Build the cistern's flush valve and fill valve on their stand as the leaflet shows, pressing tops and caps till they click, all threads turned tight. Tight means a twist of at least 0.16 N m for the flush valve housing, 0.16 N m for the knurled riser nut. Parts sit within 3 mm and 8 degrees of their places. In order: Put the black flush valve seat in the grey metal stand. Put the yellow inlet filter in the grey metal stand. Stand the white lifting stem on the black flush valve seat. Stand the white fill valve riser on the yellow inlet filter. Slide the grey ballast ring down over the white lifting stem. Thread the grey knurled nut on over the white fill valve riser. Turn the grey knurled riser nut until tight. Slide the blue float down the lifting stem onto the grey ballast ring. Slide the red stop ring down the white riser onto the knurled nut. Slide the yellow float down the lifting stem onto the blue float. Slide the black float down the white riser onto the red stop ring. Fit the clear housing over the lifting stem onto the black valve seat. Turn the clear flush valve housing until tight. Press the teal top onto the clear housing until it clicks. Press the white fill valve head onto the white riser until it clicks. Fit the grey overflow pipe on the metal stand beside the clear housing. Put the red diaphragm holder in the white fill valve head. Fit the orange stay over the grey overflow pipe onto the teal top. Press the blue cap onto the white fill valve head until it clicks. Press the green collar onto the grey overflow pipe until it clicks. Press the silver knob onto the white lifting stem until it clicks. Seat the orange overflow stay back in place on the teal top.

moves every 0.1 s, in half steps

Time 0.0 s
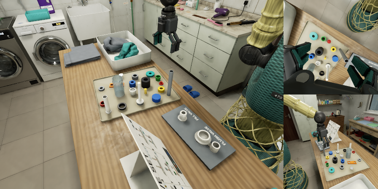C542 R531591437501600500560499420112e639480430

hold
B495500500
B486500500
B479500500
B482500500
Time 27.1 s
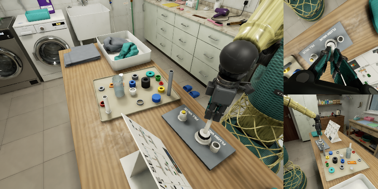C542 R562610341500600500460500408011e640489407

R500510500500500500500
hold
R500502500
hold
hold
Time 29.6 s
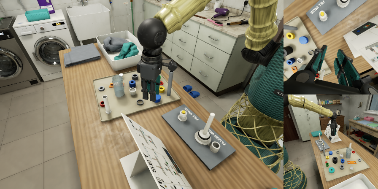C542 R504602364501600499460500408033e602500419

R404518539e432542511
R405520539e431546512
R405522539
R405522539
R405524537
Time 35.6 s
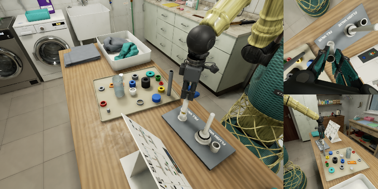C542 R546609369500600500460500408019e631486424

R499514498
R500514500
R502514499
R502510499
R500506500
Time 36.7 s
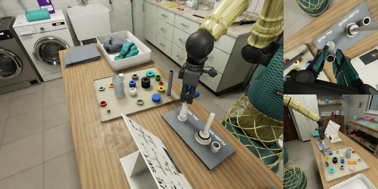C542 R546614369500600500460500408032e629487422

hold
R502488499
R502468499
R494448505500504500500
R482436513499510498500
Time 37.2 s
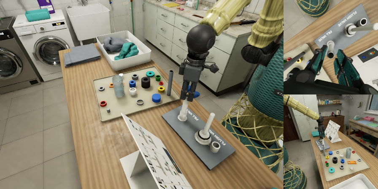C542 R546607369500600500459500409032e632486424

R458442524498520495519
R429462541496534491500
R410478549492542488500e437514522
R405486552491544489500e430518525
R406490554491544491500e433522522
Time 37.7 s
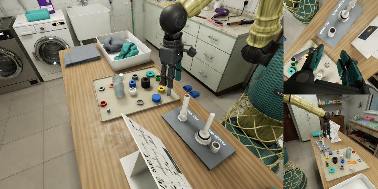C542 R529597378507600494436500423051e621488430

R408492553491544491500
R405494552490546493500
R405498552489546494500
R408500553488544497500
R406504554488544497500
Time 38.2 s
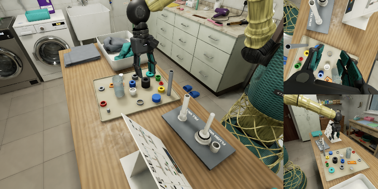C542 R500596394509597479408500461051e603495436

R405508552488544497500
R404512550487544500500
R407514551487546501500
R409516550487546501500
R409522550486544502500
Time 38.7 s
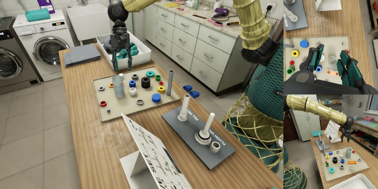C542 R473599409500594465400501504051e587505442

R408530548486542504500
R410538549489542505500
R413544546490542507500
R419552544488540508500
R424564541490536507500
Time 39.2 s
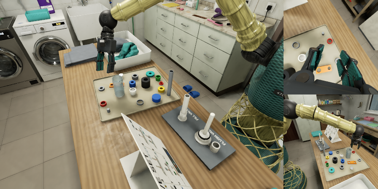C542 R449610423482589458409501542051e573517448

R432576535492532506500
R446586527494526507500
R463586519496520506500
R478574510498512505500
R491560504500506504500
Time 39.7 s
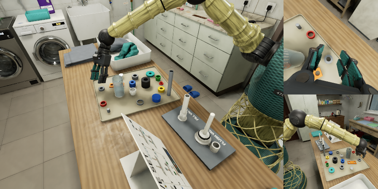C542 R435631430470586459420501561051e561531451

R497546499499502503500
R501528497
R502510499
hold
hold
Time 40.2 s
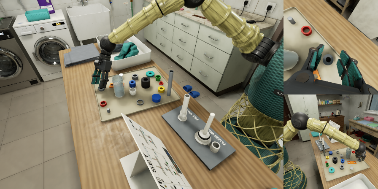C542 R435640430469586459421500562051e559534452

hold
R502512499
R504522498
R504520498
R502514499
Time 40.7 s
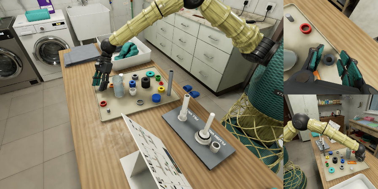C542 R435643430469586459421500562051e559535452

R501508497
R501506497
hold
hold
R502496499500500500460
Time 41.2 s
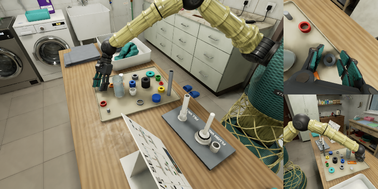C542 R435645430469586459421500562051e558536452

R502498499500500500460
R502498499500500500460
R502498499500500500490
R502498499500500500490
R500498500500500500490
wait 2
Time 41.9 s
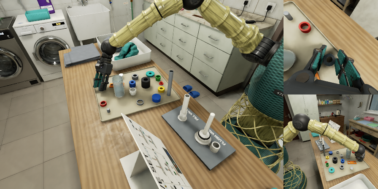C542 R435645430469586459421501562036e558536452

hold
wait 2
R502478499
R502454499
R505428498
R508414494
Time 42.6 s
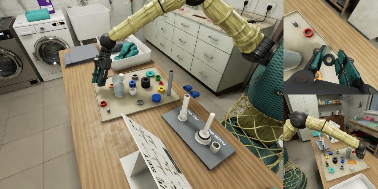C542 R435634430468586459421501562036e561531452

R523408483500496500500
R541412470500492500500
R559422460502490499500
R570434451502488499500
R575446444500486500500
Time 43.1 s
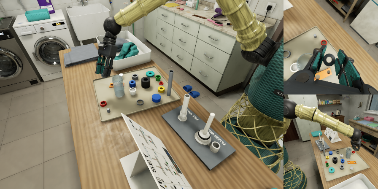C542 R449613420471586457416500555036e574516448

R581454441499486498500
R583462440499486498500
R585468440501484497500
R586472439501484497500
R586474437500484500500
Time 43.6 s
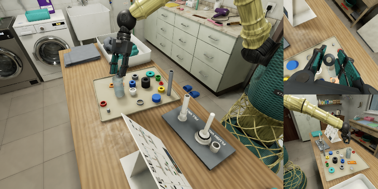C542 R470604405477586454410500544036e591502445

R586478437500484500500
R587480436499484498500
R588484438499484498500
R587486436499484498500
R587488436499484498500
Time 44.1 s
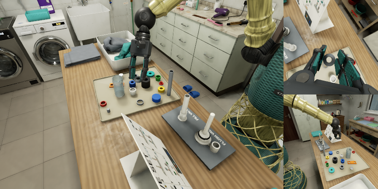C542 R496598386485585450404500529036e606492443

R587488436501482497500
R587490436502484499500
R587492436500484500500
R589494435499484498500
R587494436499484498500
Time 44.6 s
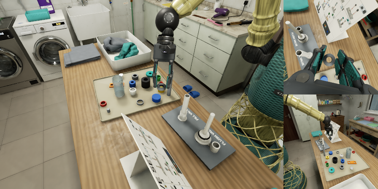C542 R521596369492586449401500515036e620486439

R587496436499484498500
R588496438499484498500
R588498438500484500500
R587502436500484500500
R587504436499484498500
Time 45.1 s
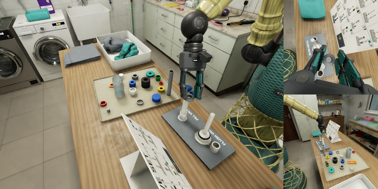C542 R545595351500586449400500500036e632483435

R585506440499484498500
R572506450499486498500
R558506458499488498500e508498499
R542510468499492498500
R528512479498494501500
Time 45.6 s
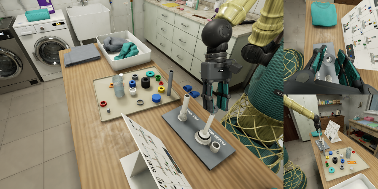C542 R562598340506586449401500489036e637482432

R514508492
R504502498
R500498500
hold
R502500499
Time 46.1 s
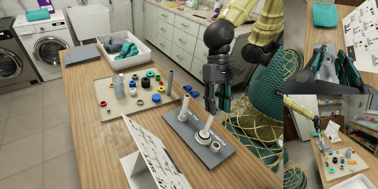C542 R563598339506586449401500488036e637482432

R500508500
R499514498
R499516498
R500516500
R501522502
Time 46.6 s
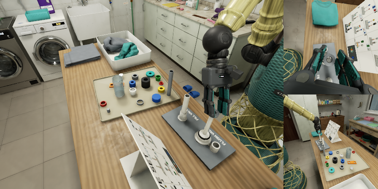C542 R563602339506586449401500488036e634483432

R500530500
R500542500
R500550500
R500560500
R500566500
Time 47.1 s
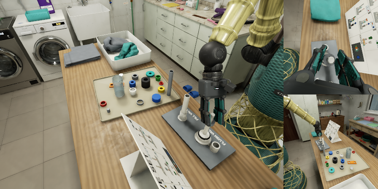C542 R563614339506586449401500488036e625486431

R500568500
R500562500
R502550499
R503538501
R501526502
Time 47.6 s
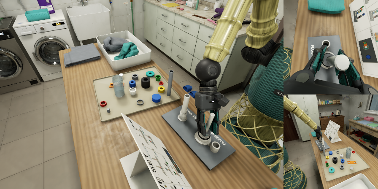C542 R563630339506586449401500488036e612492430

R500520500
R500514500
R500508500
R500504500
hold
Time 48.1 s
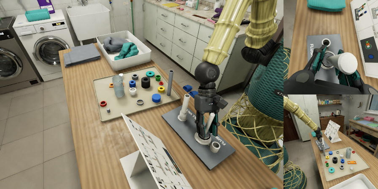C542 R563633339506585448401500488036e609493430

hold
R502504499500500500513
hold
hold
R500500500
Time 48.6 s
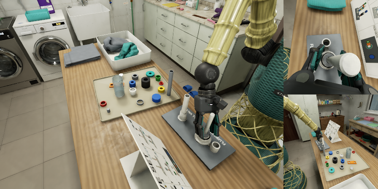C542 R563634339506586449401500488050e609493430

R500488500
R500468500
R500444500
R502424499
R499410503
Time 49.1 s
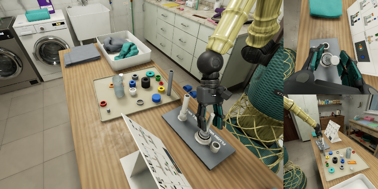C542 R563620339506585448401500488049e619489430

R495402509502496499500
R483408525502490499505
R467426548504482500500
R453448570504476500500
R444468580504472500500
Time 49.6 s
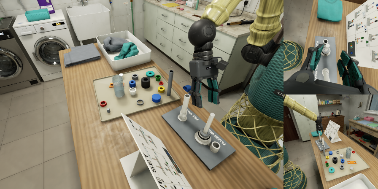C542 R554599351513587452404500474054e629484438

R440486586505470502500
R439500587505468502500
R441508588505468502500
R439514589505470502500
R441518588505470502500
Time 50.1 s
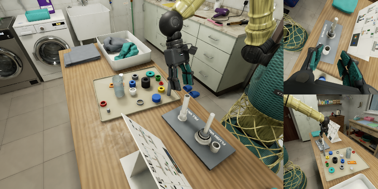C542 R540599373523589460414499449054e615488452

R440522586505470502500
R440524586506468504500
R442526586506468504500
R442530586506470504500e446532536
R442532586506470504500
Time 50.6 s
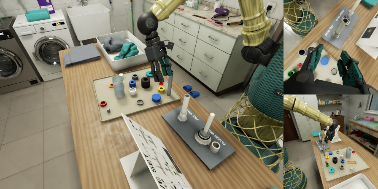C542 R522606399531591473434500425054e600495462

R442534586503470503500
R443534583503470503500
R443538583504470505500
R443538583504470505500
R443540583502470505500e455540531
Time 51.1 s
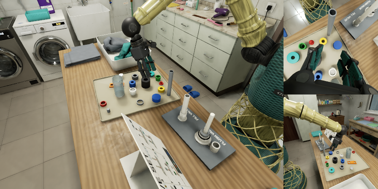C542 R508615420534592483455500410055e587505470

R445542582502472505500e457542535
R445544582502472505500
R444546580502470505500
R446548579502472505500
R448552579502472505500
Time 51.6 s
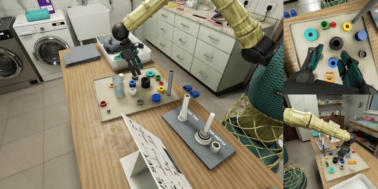C542 R491628445533594494483499401055e575517479

R454552569502474505500e465544525
R463546554502480504500
R474540538502486504500
R483534525502490504500
R492524512
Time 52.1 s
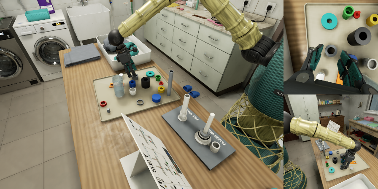C542 R482639457531595499498500400055e568527483

R497510503
hold
hold
hold
hold
R504510498
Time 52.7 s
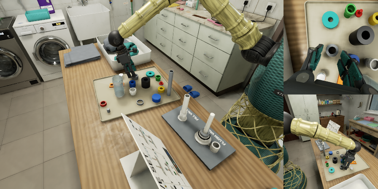C542 R482640457531595499498500400054e567527483

R505520496
R503524497
R499520498
R500512500
R502506499
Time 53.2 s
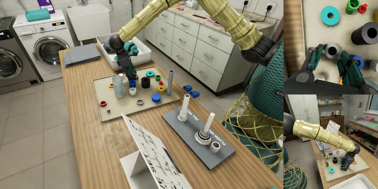C542 R482645457531595499498500400055e566529482

R502504499
hold
hold
R502498499500498500460
R502498499500498500460
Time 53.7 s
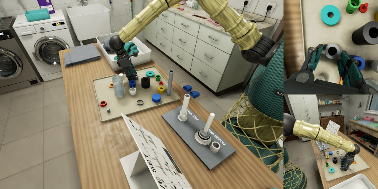C542 R483646456531595500499500400054e565530482

R502498499500500500460
R502498499500500500460
R500498500500500500490
R500498500500500500490
R502498499500500500490
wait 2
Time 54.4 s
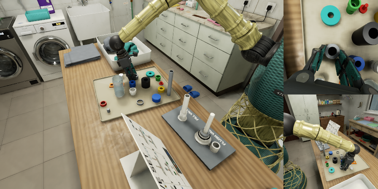C542 R483646457531595499499500400040e565530482

hold
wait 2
R503480497
R506458493500496500500
R518442476500482500500e524470500
R534438458500468500500e530464493
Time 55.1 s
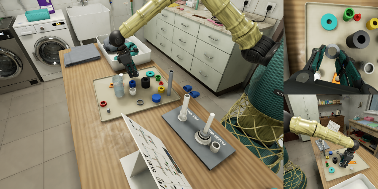C542 R485636453530595502508499400040e569526483

R544440443502456499500e534458482
R551446433502448499500
R555450429500444500500
R556456426499442498500
R556458426499442498500e528468480
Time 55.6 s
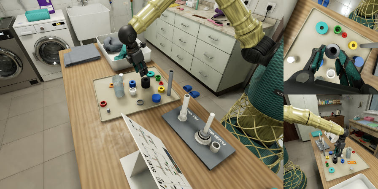C542 R500623434525595517557500418040e578514477

R556462424500442500500e530470484
R557464423500440500500e527472483
R559464423500440500500e527474483
R559468423499440498500e526476484
R557470423499440498500e523478483
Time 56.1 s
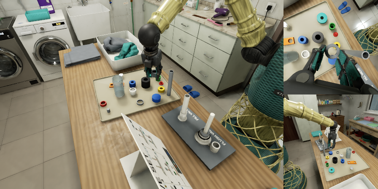C542 R516613413511595528593500463040e587506472

R557470422500440500500e522480486
R558472421500440500500e520484486
R560474420499440498500e518486485
R558474421499438498500e516486486
R558476421500438500500e512488488
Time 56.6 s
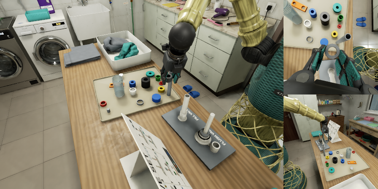C542 R532606391493595530597500522040e592501467

R560476420500438500500e510492489
R559480418499438498500
R557482422499440498500
R549488434499450498500
R540492447497460499500
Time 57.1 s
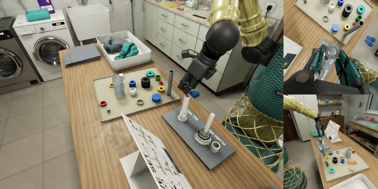C542 R546601372479595523574500567040e595498462

R528500461497470499500e492506497
R519506474499480498500
R509506485499490498500
hold
hold
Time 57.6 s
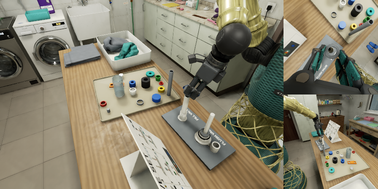C542 R550601366477595519562500579040e594499461

hold
hold
hold
R500508500
R497516499
R497518499
